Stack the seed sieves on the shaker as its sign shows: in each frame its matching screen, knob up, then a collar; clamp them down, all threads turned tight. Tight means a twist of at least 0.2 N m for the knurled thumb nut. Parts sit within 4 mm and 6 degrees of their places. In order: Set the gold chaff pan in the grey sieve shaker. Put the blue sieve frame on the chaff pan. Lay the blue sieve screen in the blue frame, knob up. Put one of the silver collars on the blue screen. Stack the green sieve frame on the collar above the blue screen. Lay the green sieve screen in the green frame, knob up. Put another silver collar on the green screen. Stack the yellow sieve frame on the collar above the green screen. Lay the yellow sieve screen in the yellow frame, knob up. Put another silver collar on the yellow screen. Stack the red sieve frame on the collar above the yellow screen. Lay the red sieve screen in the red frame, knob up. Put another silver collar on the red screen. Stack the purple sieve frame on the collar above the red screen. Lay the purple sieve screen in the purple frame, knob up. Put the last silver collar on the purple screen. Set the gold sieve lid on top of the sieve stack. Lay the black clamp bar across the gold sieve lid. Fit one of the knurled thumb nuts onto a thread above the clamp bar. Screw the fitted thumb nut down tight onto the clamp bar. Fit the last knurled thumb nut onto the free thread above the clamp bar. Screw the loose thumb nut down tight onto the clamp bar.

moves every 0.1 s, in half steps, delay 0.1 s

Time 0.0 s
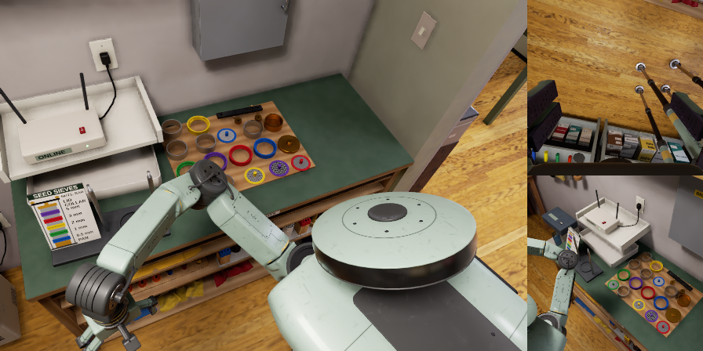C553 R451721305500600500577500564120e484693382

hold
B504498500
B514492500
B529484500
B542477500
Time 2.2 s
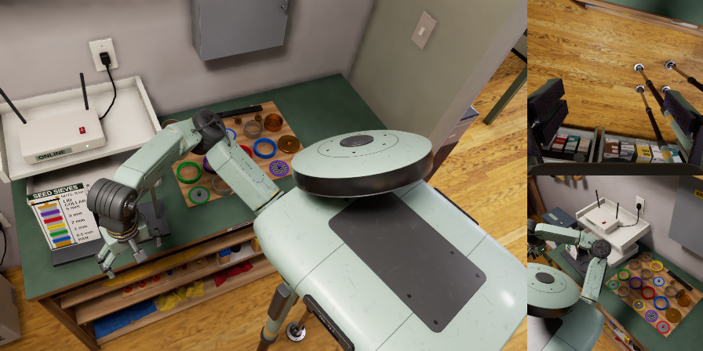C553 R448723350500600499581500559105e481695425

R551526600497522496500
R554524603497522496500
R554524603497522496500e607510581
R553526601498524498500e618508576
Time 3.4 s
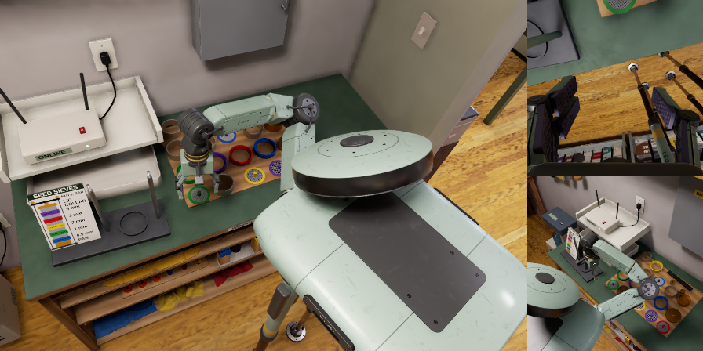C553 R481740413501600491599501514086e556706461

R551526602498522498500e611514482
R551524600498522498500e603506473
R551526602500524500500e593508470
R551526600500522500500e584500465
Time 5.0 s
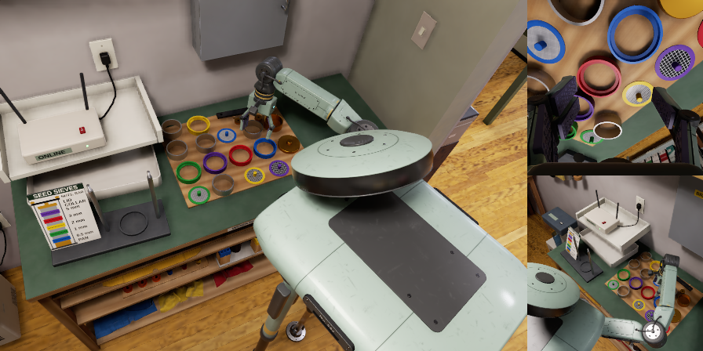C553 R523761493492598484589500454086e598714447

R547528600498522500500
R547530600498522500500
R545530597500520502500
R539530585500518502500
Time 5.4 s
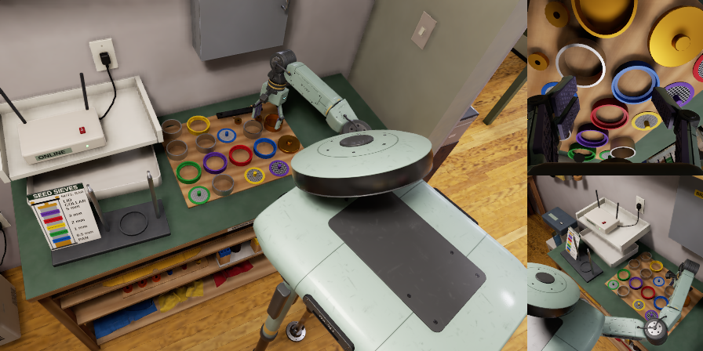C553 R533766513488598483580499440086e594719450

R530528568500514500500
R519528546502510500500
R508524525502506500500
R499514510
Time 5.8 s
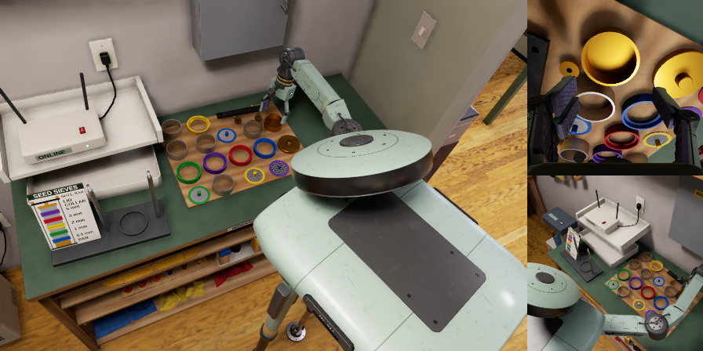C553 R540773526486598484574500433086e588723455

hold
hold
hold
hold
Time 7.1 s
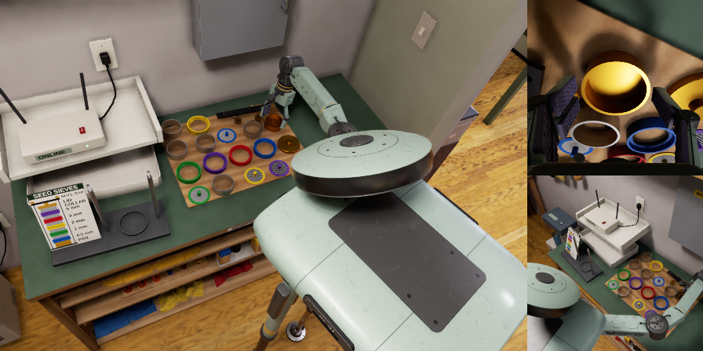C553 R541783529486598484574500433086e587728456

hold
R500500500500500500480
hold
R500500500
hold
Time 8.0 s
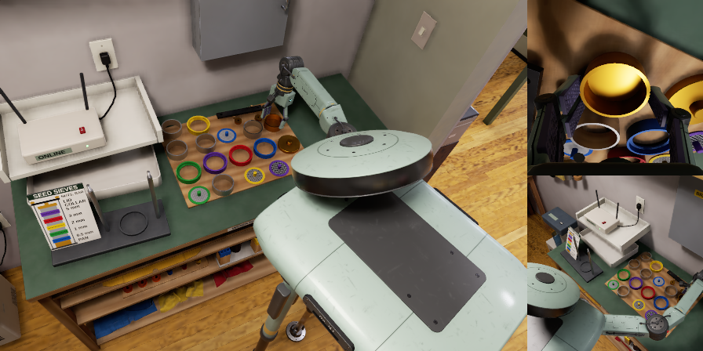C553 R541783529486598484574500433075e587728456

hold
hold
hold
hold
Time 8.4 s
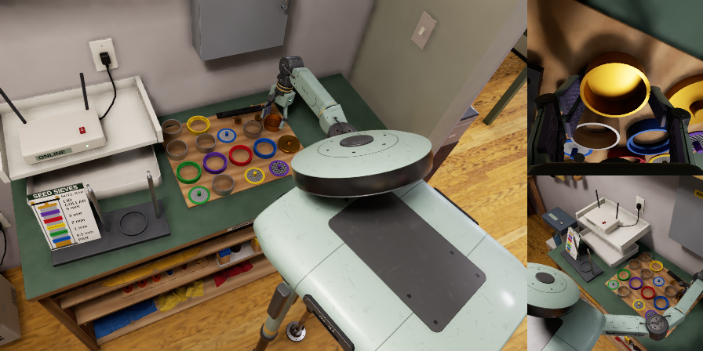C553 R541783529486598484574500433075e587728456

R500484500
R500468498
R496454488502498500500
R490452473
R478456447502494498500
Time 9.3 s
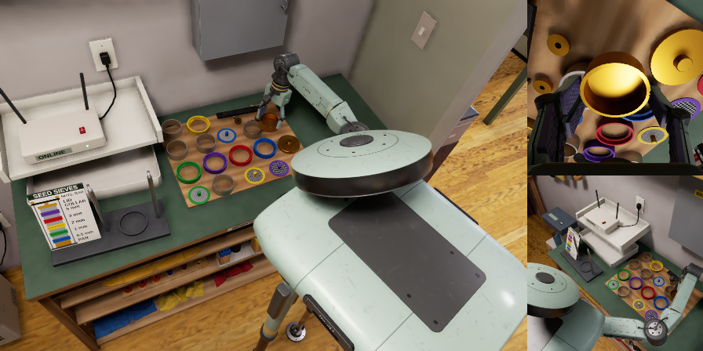C553 R535770514489599487578501438075e595721450

R449490398502488498500
R447492399502488498500
R447494401502488498500
R445496399502488498500
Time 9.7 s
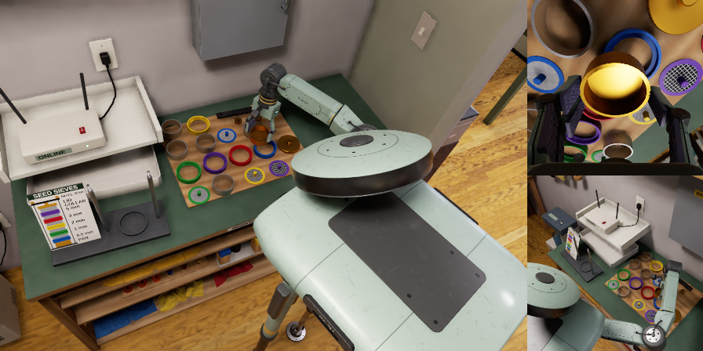C553 R523767491493599489583500445075e601717445

R447498399504490497500
R445498399504490497500e492478501
R445498401504488497500e485476506
R445498401502488500500
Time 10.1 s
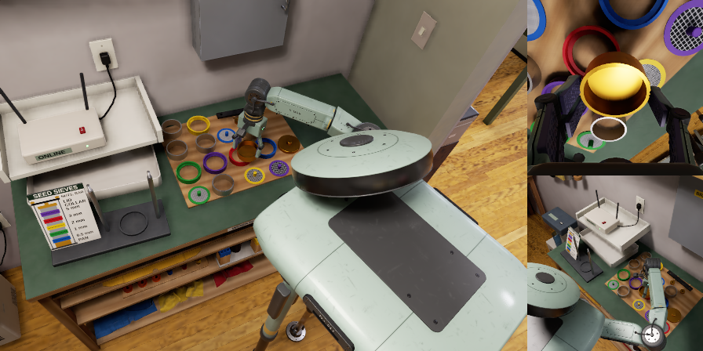C553 R512767470496600492587500451075e599713445

R445500401502490500500
R443498399502490500500
R441500400504488497500
R441500402504488497500
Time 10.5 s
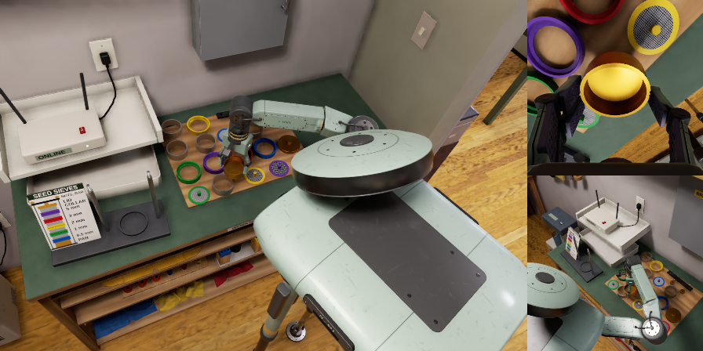C553 R503767453497600494590500457075e594710448

R441500404504488497500
R439500402502490500500e414488535
R437500402504490499500e401502541
R436500406504488499500
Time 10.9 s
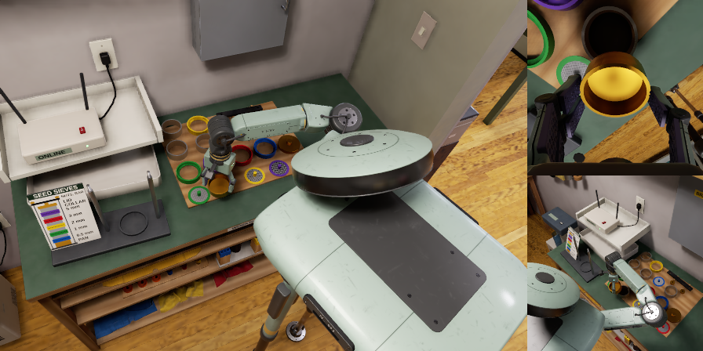C553 R491767432499600497594500465075e579705454

R434500407504488499500e373500531
R430500409502488500500e364508524
R427502414502490500500e364500512
R419502419502490500500e357506501
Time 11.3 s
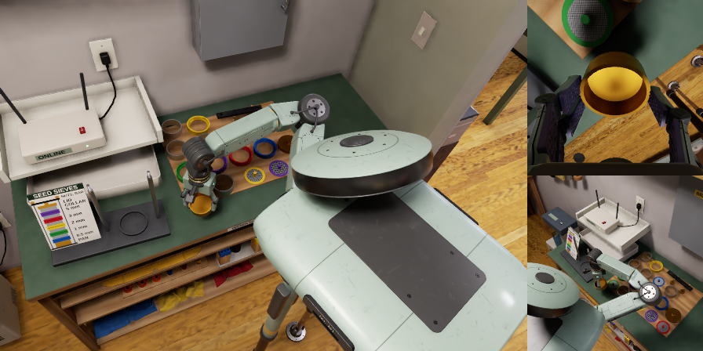C553 R477768414500600501596500472075e554705461

R414500424502488502500e355518491
R404500437502488502500e366518483
R398502450500490502500
R393502471498492500500
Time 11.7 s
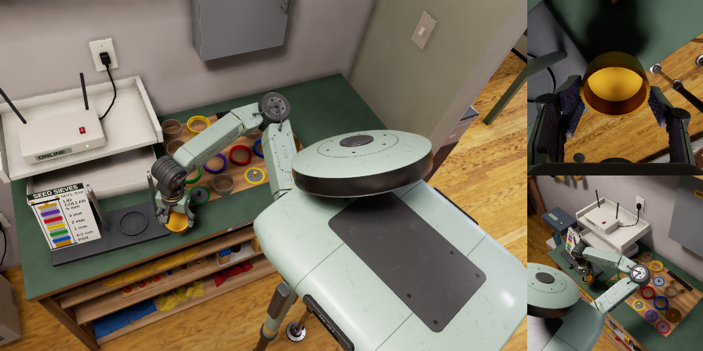C553 R457768397501600502598500481075e519707458

R389502490494492503500
R393502518488492504500
R409504540484494504500
R433506556479498505500
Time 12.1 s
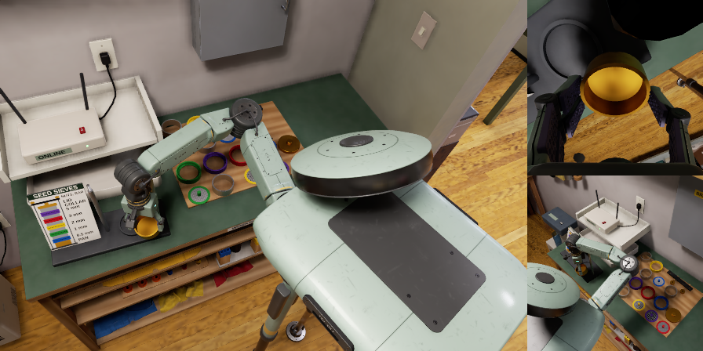C553 R438769395501600498599499486075e507710454

R454508559475502506500
R475510550479504505500
R489510534484502504500
R496506515
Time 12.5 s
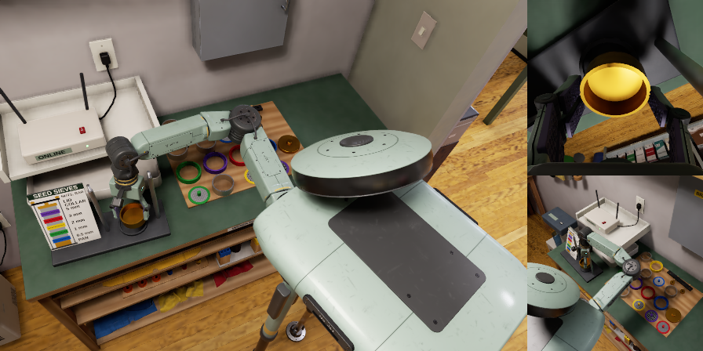C553 R427771406498598481599500486075e510720458

R499502506
hold
hold
R497512496
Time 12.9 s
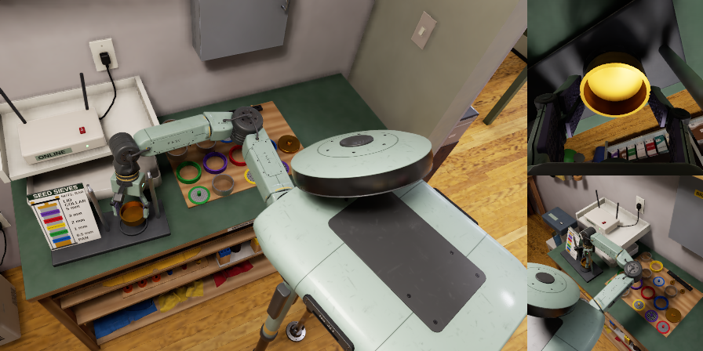C553 R427772407497598479599500486075e510721458

R495524491
R494530489
R497528490
R499524494
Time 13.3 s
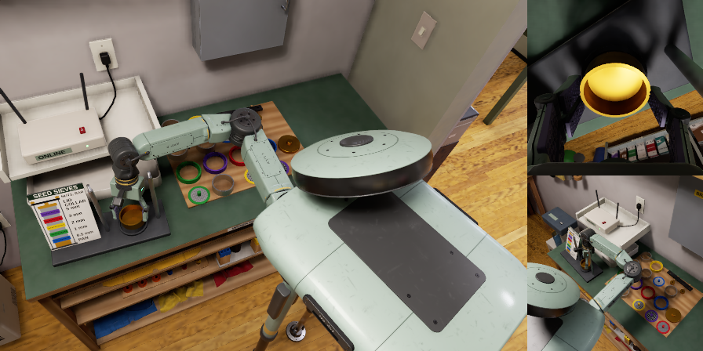C553 R426776406497598480599500486075e509723458

R500518498
R500508500
hold
hold
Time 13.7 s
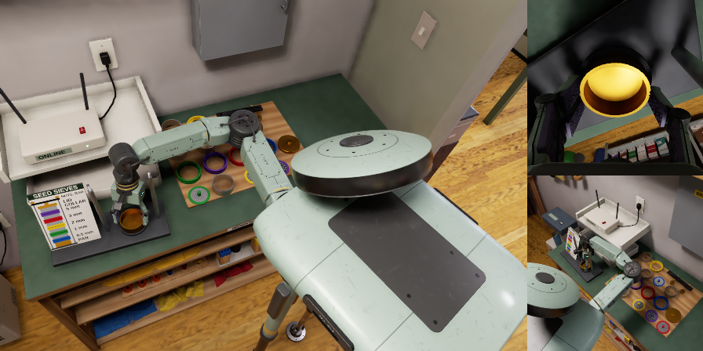C553 R426780405497598480599500486075e509725458

R500500500500500500510
R500500500500500500508
hold
hold
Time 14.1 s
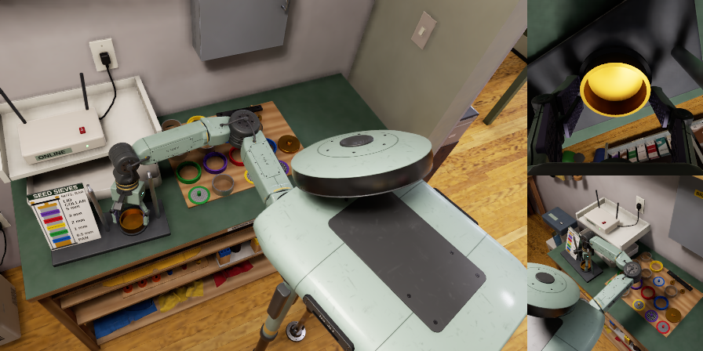C553 R426780405497598480599500486081e509725458

R500498500
R500484500
R500464500
R498440500502502500500
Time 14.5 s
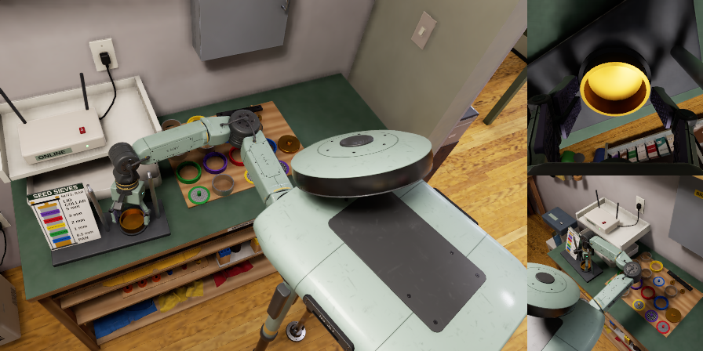C553 R426779405497598480599500486083e509724458

R496422501504504499513
R496410499506506499500
R495410497508508497500
R497418496510510497500
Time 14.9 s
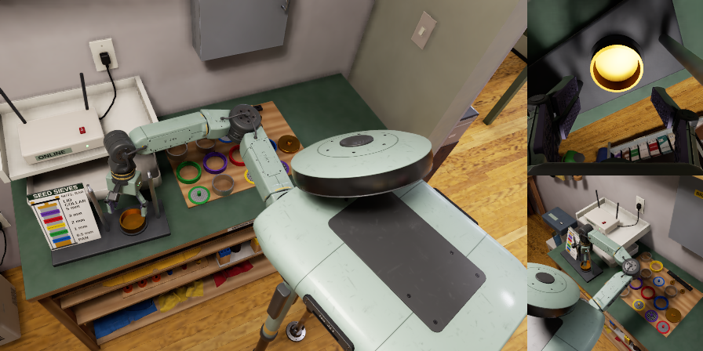C553 R425762405496598483598501483090e507713455

R501420496512510496500
R516424496512510498500
R530424498510512499500
R550432513510512497500
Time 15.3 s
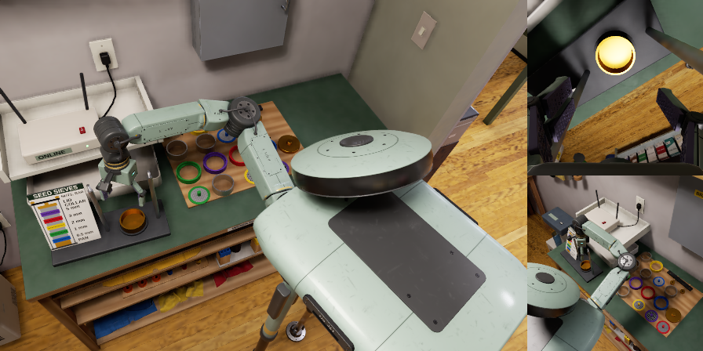C553 R427745404497600491597500475096e508702451

R567440529510512497500
R582458549508510497500
R586476564504510497500
R584494575502508498500
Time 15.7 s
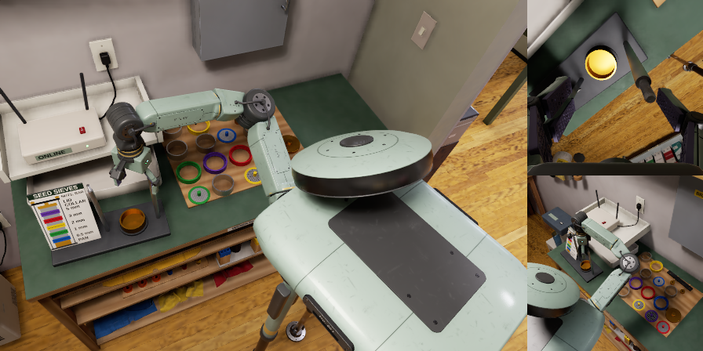C553 R438735409498600497595501468096e517696452

R583506581502504498500
R583516583502502498500
R581524581502502498500
R581530581502502498500
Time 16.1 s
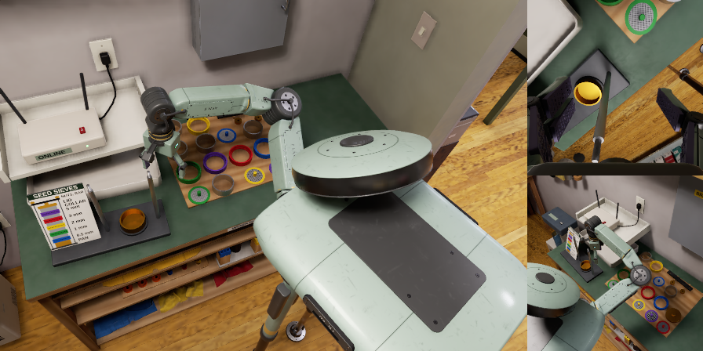C553 R455735425498600498594501465096e537699458

R578532575502502498500
R578536574e599516498
R582540575502502498500e605504487
R579538573e597512484
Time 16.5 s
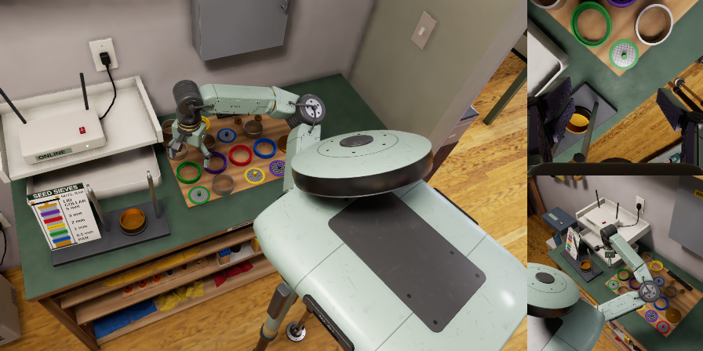C553 R474743443499600499593500463096e563705460

R579538573e592514478
R579540571e589508473
R579540571e583512472
R579542571e573532477
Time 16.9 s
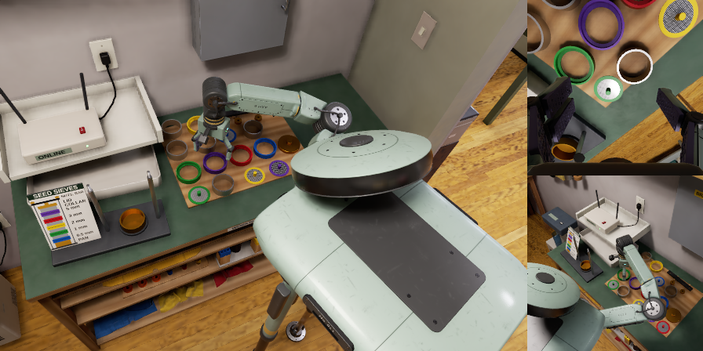C553 R488750456499600499593500463096e577708456

R579544571
R579542571502502498500e562520471
R579542569e559498463
R579542569e554504466
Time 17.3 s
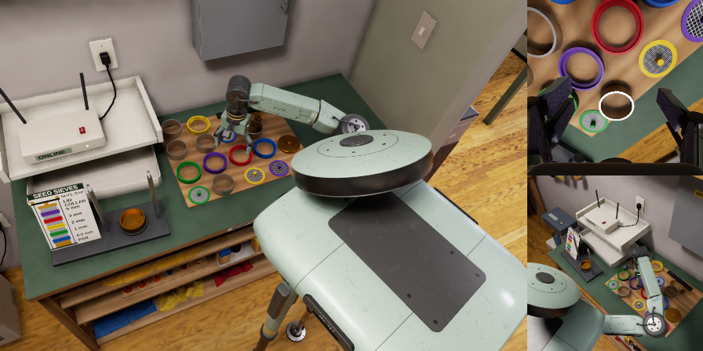C553 R505759470499600499593500463096e591714451

R579546571
R577546570
R574546566502500500500
R565542555
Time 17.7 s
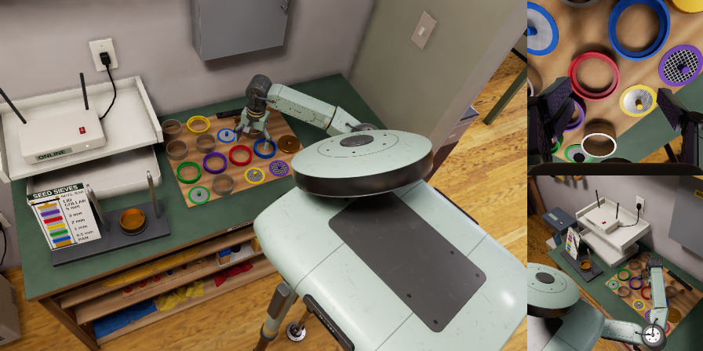C553 R521768485500600499593500462096e601718445

R551538545
R535534529
R518526515
R507514505
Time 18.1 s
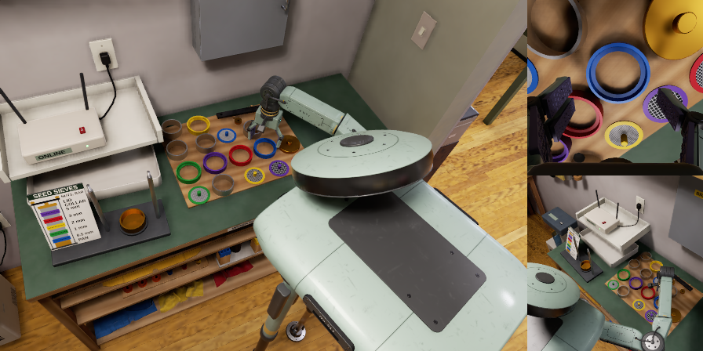C553 R532776494500600500593500462096e605723443

hold
hold
R498500500
hold
hold
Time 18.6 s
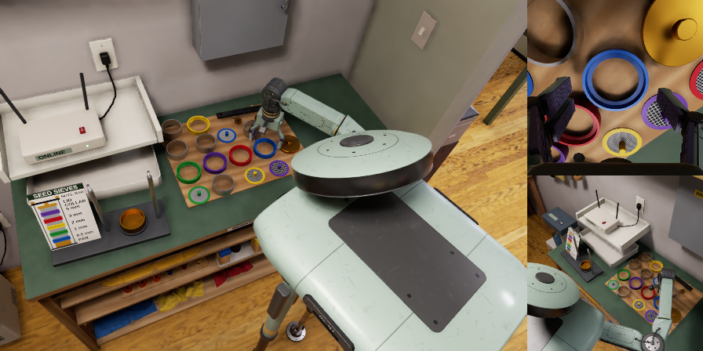C553 R533778495500600500593500462096e606724442

R502508500
R502518500
R502528500
R500528500
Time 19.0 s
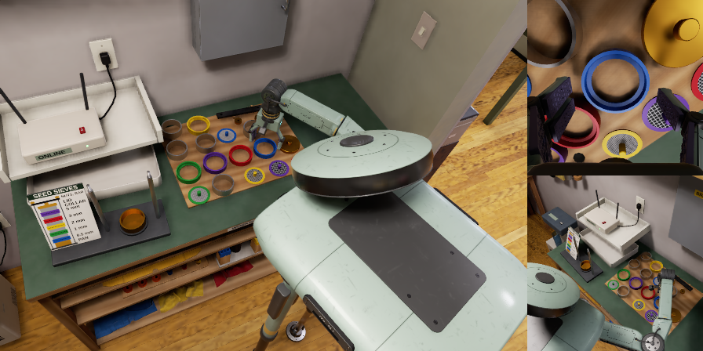C553 R533780495500600500593500462096e606725442

R500526500
R500518500
R500510500
hold
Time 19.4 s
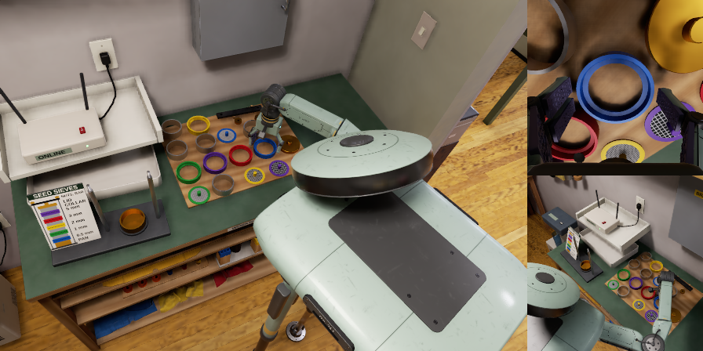C553 R533784495500600500593500462096e606727442

hold
R500500500500502500485
hold
R500500500500500500500
hold
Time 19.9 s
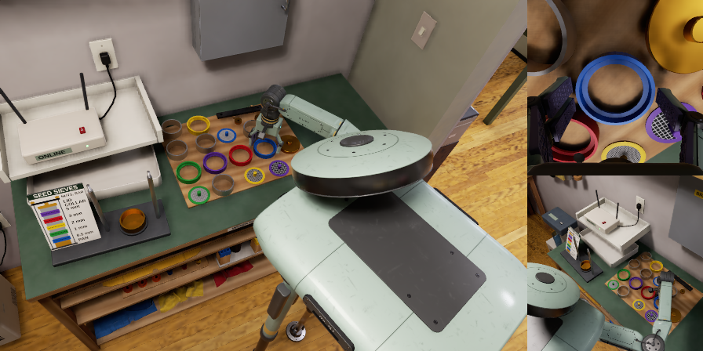C553 R533785495500600500592500462092e606727442

hold
hold
hold
hold
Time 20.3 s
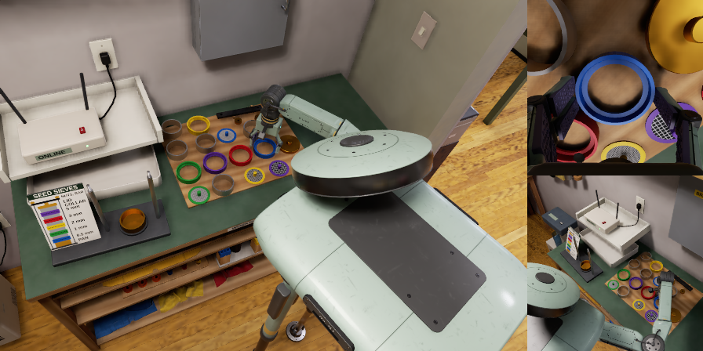C553 R533785495500600500592500462088e606727442

hold
hold
R500484500
R500468498
R494458489
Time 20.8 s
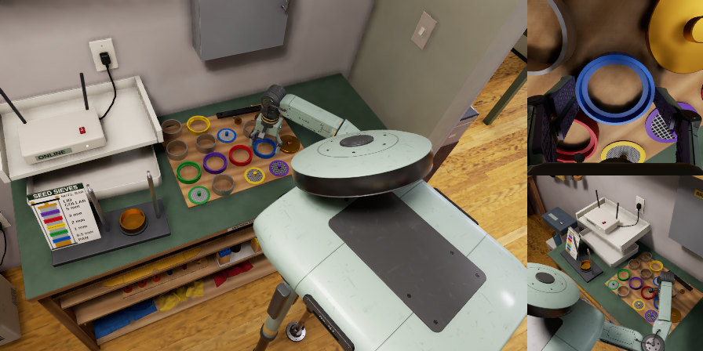C553 R533783495500600500592500462088e606726442

R484460476
R468470450
R453478426500502500500
R442486407
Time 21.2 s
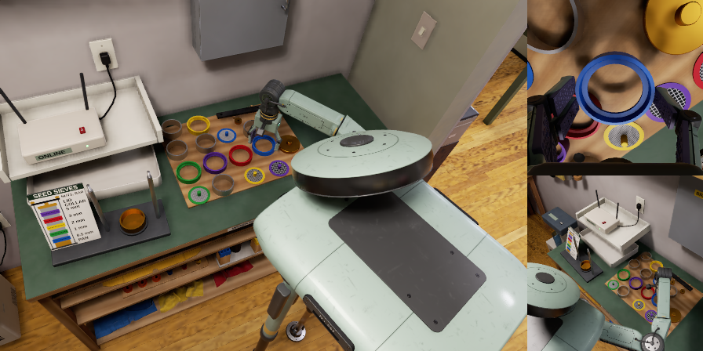C553 R530776490500600500592500462088e606722442

R439488404498502500500
R439490400498502500500
R439492402498504500500
R437494400
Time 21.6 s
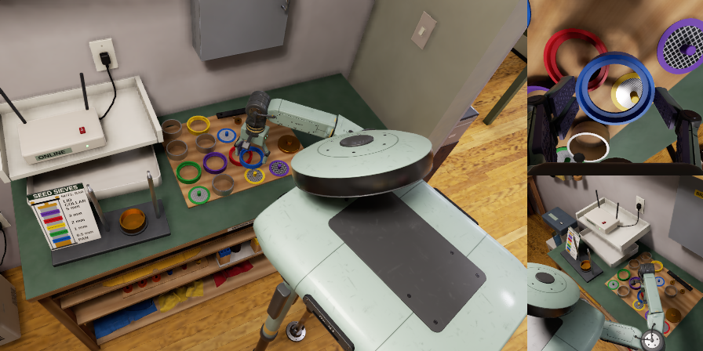C553 R516773468500600501592500460088e602718444

R437494402498502500500
R437494400498502500500
R437494402
R437496402498502502500
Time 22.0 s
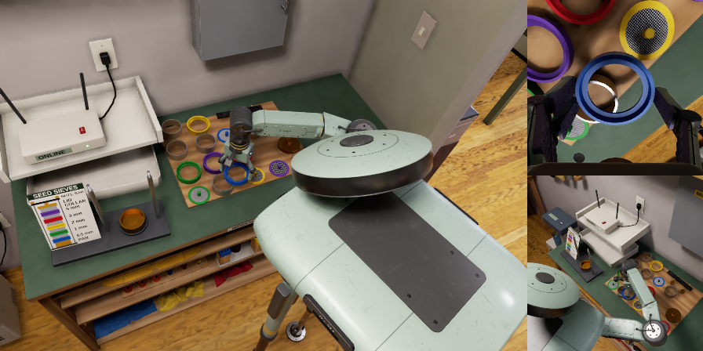C553 R504772448501600501591499458088e592713450

R435496400498504502500
R435496404
R433496401
R431496403498502500500
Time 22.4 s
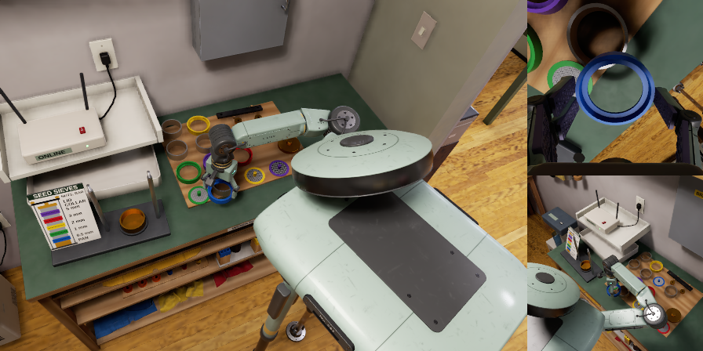C553 R492772431500600501590500457088e579708456

R434496407e376488524
R430496407498504502500e368506521
R426496410500504502500e364498510
R423496414e358504499
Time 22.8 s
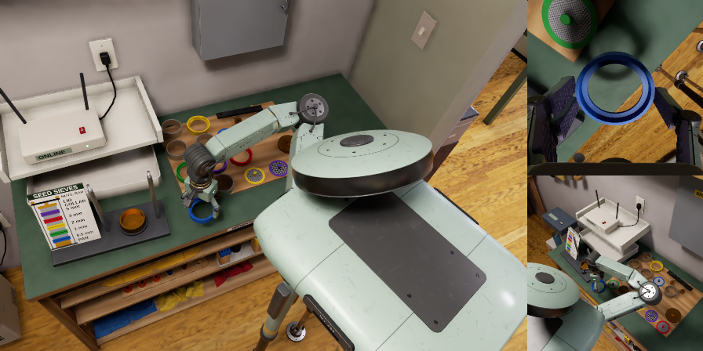C553 R478771411500600500589500455088e553705461

R418496421498504500500e363516492
R409498432498506500500e370512481
R399496446500506502500
R390494470500506502500
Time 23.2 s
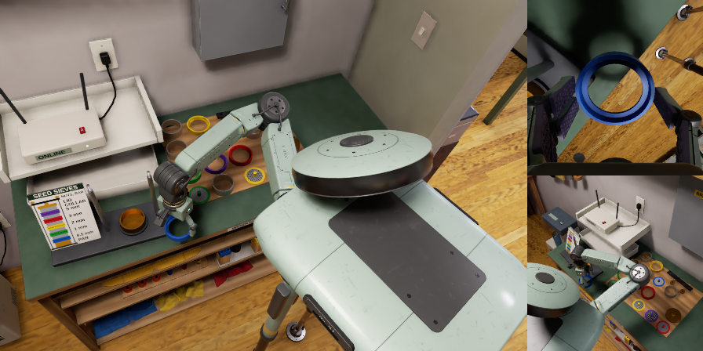C553 R459770393501600500588499452088e518705457

R388496496498506502500
R391498530498508502500
R403500553500508502500
R420500562500508502500
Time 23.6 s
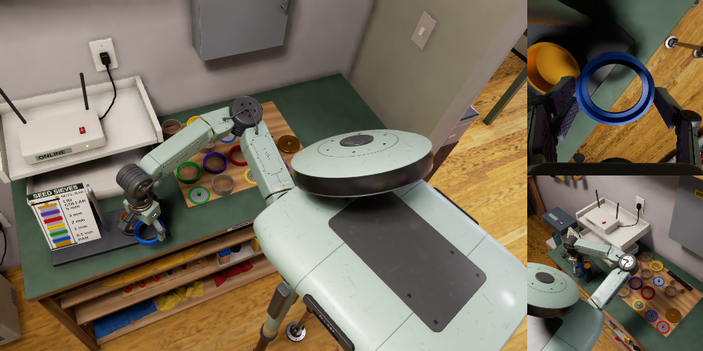C553 R437769394501600500585499448088e505707452

R440502559500506502500
R463506548
R479510533502502502500
R492508515
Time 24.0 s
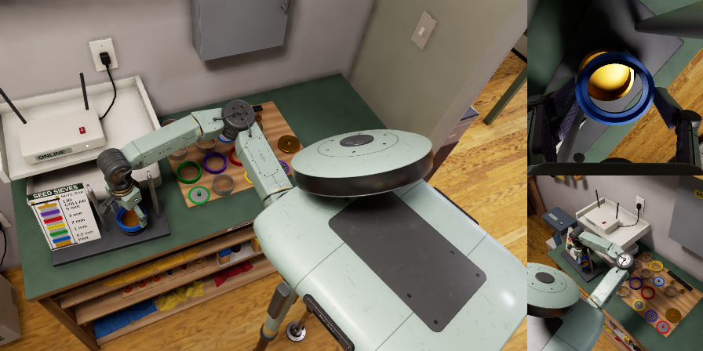C553 R426770404501600499583499445088e503709451

hold
R500500502
hold
R500502502
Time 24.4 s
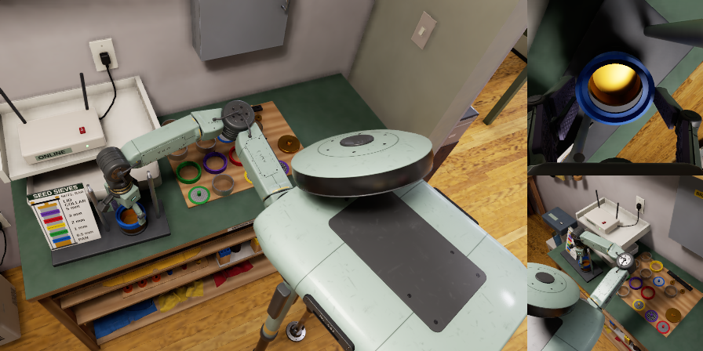C553 R425771405500600500583500444088e503709451

R500508500
R500516500
R500522500
R500520500
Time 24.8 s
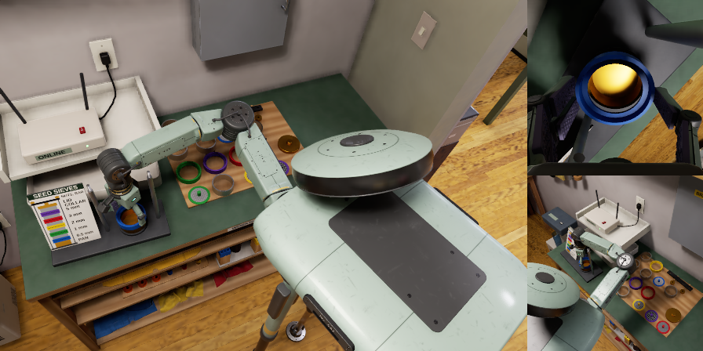C553 R425774405500600500583500444088e503710452

R500516500
R500512500
hold
hold
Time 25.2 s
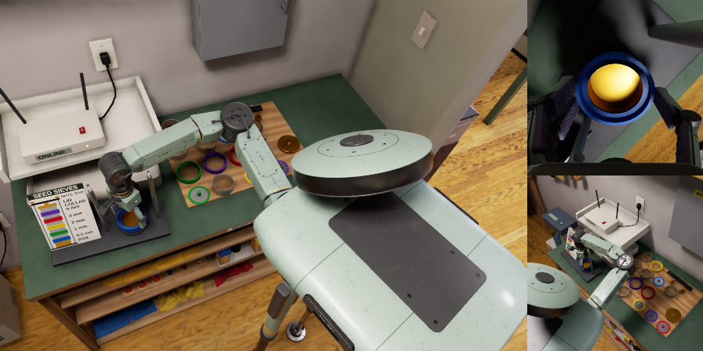C553 R425776405500600500583500444088e503711452

hold
R500502500500500500510
R500502500500500500508
hold
hold
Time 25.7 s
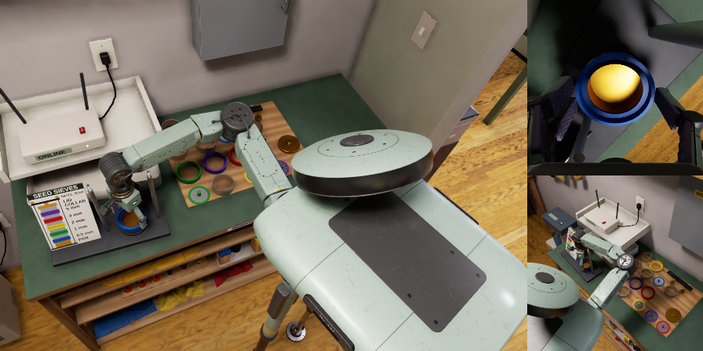C553 R425777405500600500583500444095e503712452

R500490500
R500474500
R503462495
R508460489
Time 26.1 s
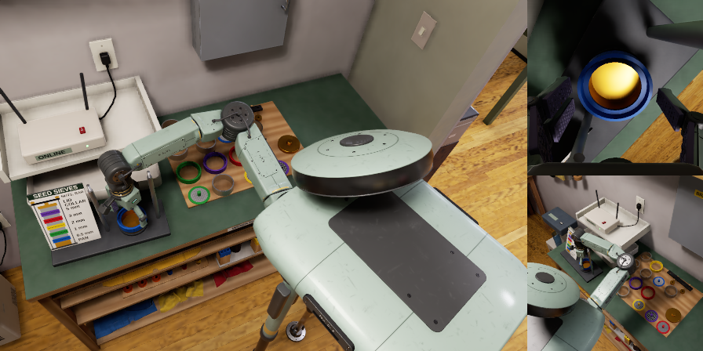C553 R425773405500600500583500444096e503711452

R526466472500498500460
R547478451500498500460
R569488435500498500460
R587494435500498500460
